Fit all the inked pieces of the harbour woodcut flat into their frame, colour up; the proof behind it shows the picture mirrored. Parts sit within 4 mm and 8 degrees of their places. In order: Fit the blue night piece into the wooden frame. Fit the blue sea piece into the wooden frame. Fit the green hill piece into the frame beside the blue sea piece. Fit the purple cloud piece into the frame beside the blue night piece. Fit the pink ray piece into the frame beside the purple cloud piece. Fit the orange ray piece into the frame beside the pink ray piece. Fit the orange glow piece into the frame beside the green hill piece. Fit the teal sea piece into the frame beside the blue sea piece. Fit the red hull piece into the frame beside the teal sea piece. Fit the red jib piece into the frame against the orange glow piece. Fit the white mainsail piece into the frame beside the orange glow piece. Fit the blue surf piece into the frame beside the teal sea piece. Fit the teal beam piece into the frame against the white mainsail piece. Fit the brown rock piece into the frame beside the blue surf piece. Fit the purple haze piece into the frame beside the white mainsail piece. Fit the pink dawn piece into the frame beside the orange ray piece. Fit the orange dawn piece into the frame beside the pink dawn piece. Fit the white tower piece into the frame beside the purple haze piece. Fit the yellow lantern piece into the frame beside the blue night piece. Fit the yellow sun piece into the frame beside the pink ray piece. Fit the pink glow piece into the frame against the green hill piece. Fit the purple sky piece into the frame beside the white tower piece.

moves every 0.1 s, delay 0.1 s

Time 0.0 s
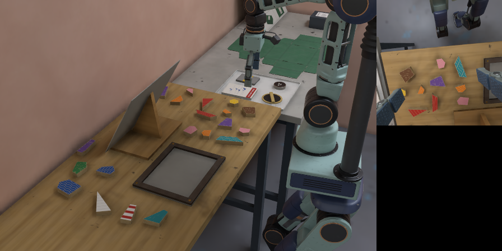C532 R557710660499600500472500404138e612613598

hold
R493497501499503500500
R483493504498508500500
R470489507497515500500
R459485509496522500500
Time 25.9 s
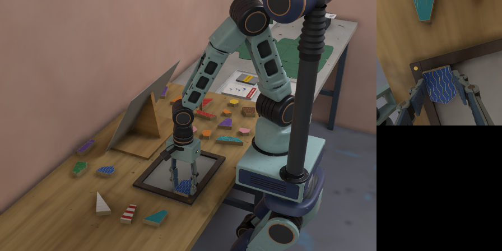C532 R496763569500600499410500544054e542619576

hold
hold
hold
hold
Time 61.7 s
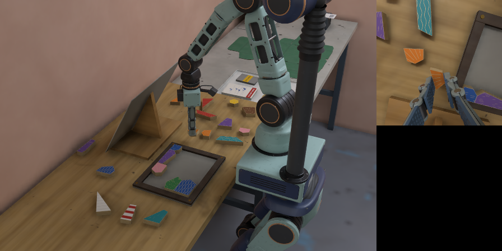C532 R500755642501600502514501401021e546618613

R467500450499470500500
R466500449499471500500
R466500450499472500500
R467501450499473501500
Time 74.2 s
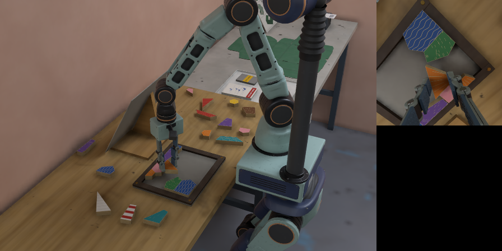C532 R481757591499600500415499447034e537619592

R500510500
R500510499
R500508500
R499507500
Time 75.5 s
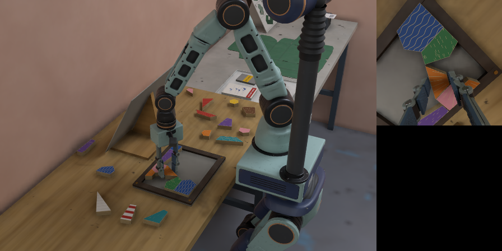C532 R481763592499600500416499446045e531622592

R500498500500501500500
R500490500
R502480502500502500500
R509471509500506500500
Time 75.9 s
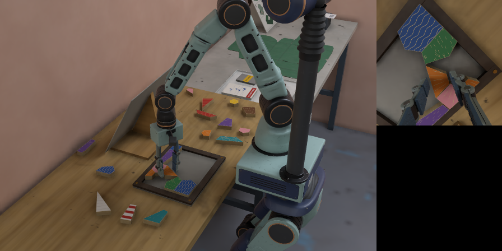C532 R481761592499600500415499447045e533621592

R516469518500509499500
R523479527500511499500
R528491532500512499500
R526497530500510499500
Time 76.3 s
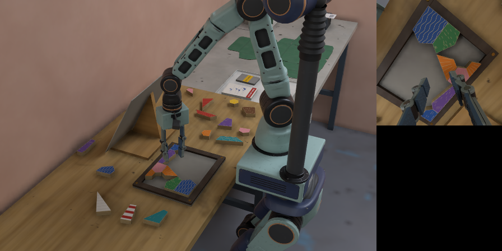C532 R487750599499600500409499458045e547616595

R521499524500507499500
R516500517501505499500
R511500511501503499500
R505500506
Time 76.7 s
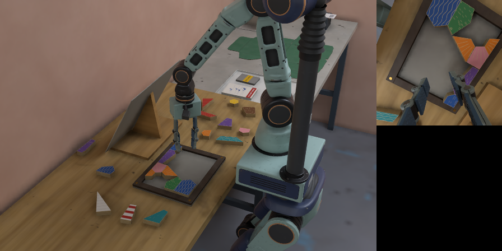C532 R497749610500600500405500469045e554614597

hold
R500500500500500500500
R500500500
hold
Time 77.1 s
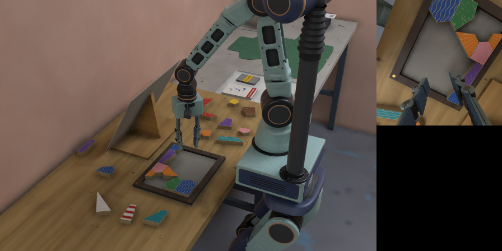C532 R498749611500600500405500470045e554614597

B499499500
B493494500
B484487500
B476480499
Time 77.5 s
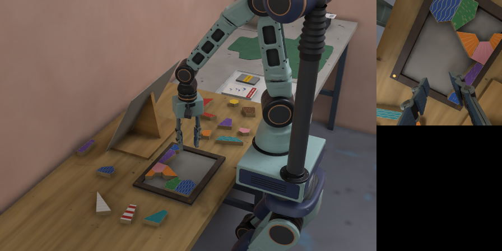C532 R499749612500600500405500470045e556614598

B474478499
B479483500
B488491500
hold
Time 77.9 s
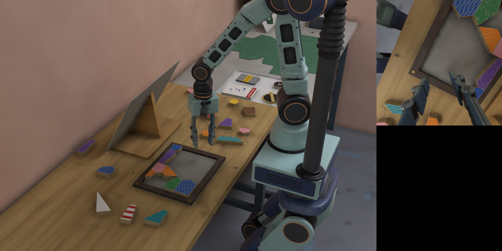C532 R513749615500600500405500470045e569614601

hold
hold
hold
hold
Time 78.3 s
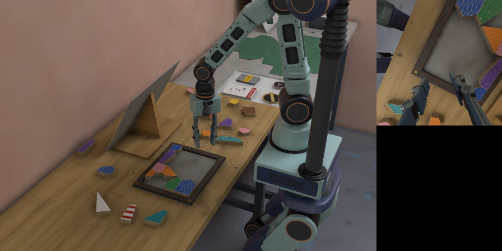C532 R513749615500600500404500470045e569614601

R506501509500493500500
R512502518500485500500
R517502525500477500500
R519503529500471500500
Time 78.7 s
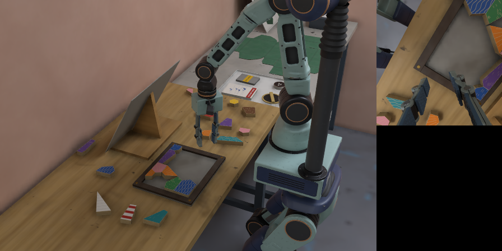C532 R516750619500600500408500460045e570614601

R520503529500469500500
R519503528500469500500
R518504528500468500500
R519505528501468499500
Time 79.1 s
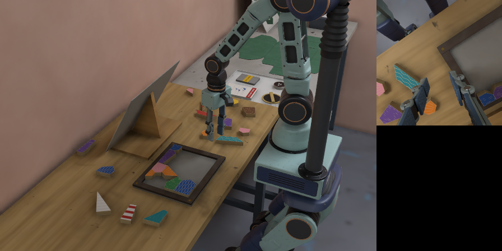C532 R524751632499600499435499424045e573614604

R519506527501470499500
R517506524500475500500
R512507518500482500500
R507507511501489499500
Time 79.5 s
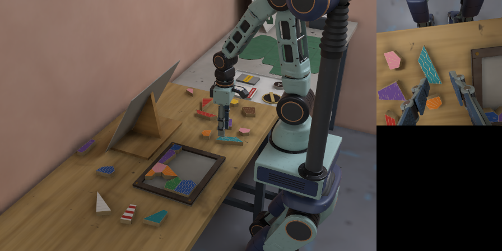C532 R532753643500600499474499403045e571614608

R503504505501494499500
R501501502501498500500
R500500500
hold
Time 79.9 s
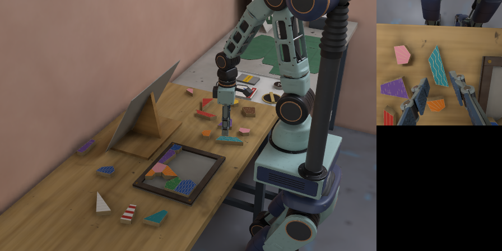C532 R534755646500600500485500401045e569615609

hold
hold
R500507500
R500515500
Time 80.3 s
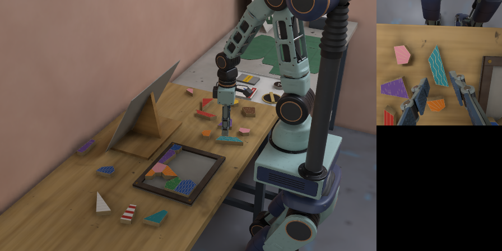C532 R534755646500600500484500401045e569615609

R501518501
R501516500
R500513500
R500511500
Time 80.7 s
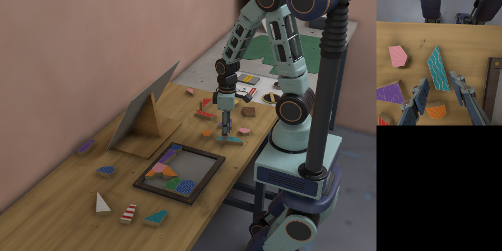C532 R534762646500600500484500401045e563617613

R500506500
hold
hold
R500500500500500500479
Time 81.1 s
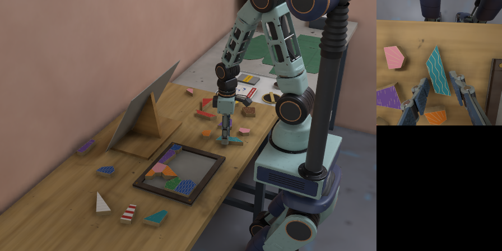C532 R534765646500600500484500401045e560618615

hold
hold
hold
hold
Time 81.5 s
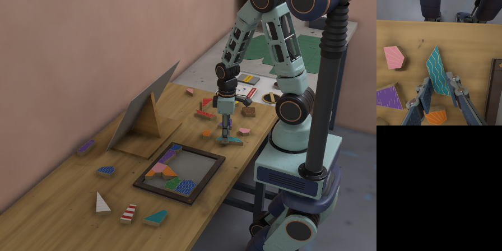C532 R534765646500600500484500401029e560618615

hold
R500498500500499500494
R499489499500498500500
R497480496500496500500
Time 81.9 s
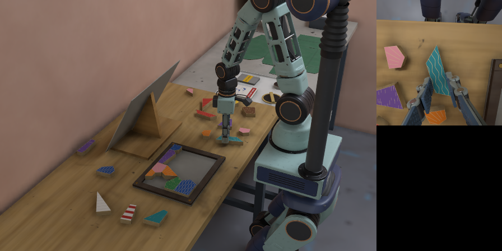C532 R534764646500600500485500401028e560618615

R489478484500489500500
R479481470500481500500
R472487460500475500500
R469493456499471500500
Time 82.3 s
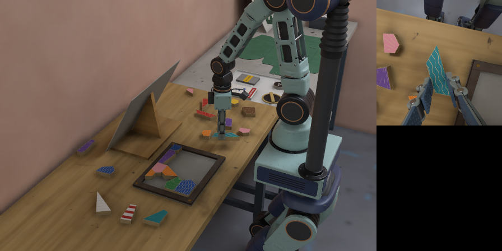C532 R527755637500600501507501400028e568615608

R469498454499469500500
R471500454499469500500
R473500453499469500500
R475501452499469501500
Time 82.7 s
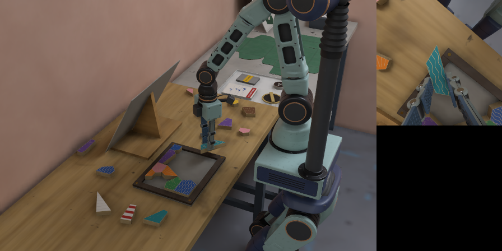C532 R515754617501600502551501414028e566615603

R480501452499471501500
R485500452499473500500
R491501459499479500500
R496502466499484500500
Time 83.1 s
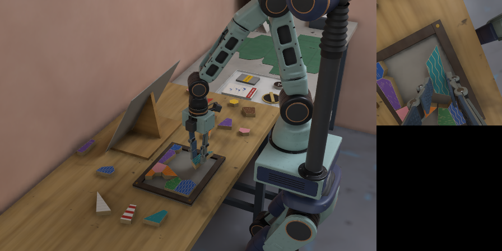C532 R507754596500600502582501443028e562616599

R498502476499490501500
R499502485499494501500
R499502493499497500500
R500501498
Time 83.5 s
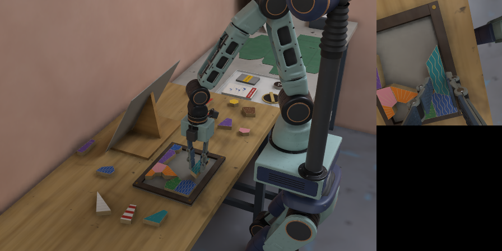C532 R506755586499600501589501455028e560616597

hold
hold
R500504500
R500508499
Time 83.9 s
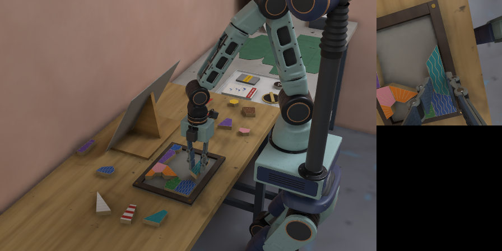C532 R506755586499600501589501455028e559616597

R500511499
R500511499501500500500
R500510500
R500508500
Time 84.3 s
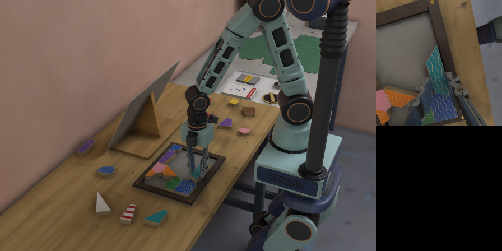C532 R506760586500600502590501455028e555618597

R501508498e493503495
R501507497
hold
R501501500
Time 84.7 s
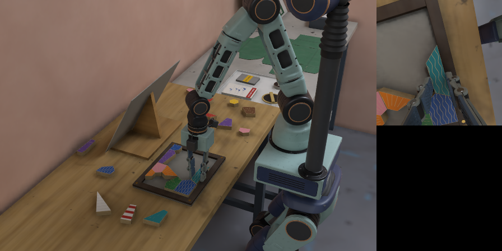C532 R507763585500600502590501455028e552619595

hold
hold
R500500500500500500512
hold
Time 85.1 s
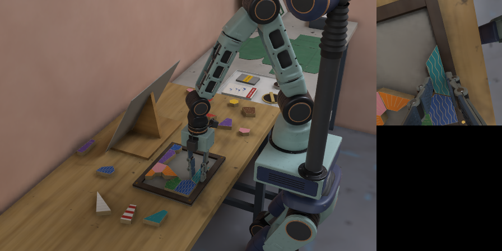C532 R507763585499600502590501456028e552619595

hold
hold
R500494501500501500500
R501483504500504500500
